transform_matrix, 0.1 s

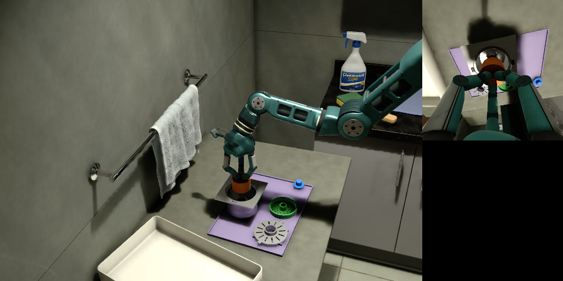R 574 148 148, 0 0 -100, -57 -82 0, 8, tips 0 -11 152, 11 6 152, -11 6 152. Camera -1 1139 1051, 47 -69 -56, -85 -52 -7
matrix: 0.820 -0.572 -0.001 0.574 -0.572 -0.820 0.000 0.148 -0.001 0.001 -1.000 0.148; gripper: 0.008; thumb: 0.000 -0.011 0.152; index: 0.011 0.006 0.152; middle: -0.011 0.006 0.152

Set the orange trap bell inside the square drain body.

matrix: 0.820 -0.572 -0.001 0.574 -0.572 -0.820 0.000 0.148 -0.001 0.000 -1.000 0.142; gripper: 0.006; thumb: 0.000 0.006 0.141; index: -0.012 -0.007 0.136; middle: 0.012 -0.007 0.136
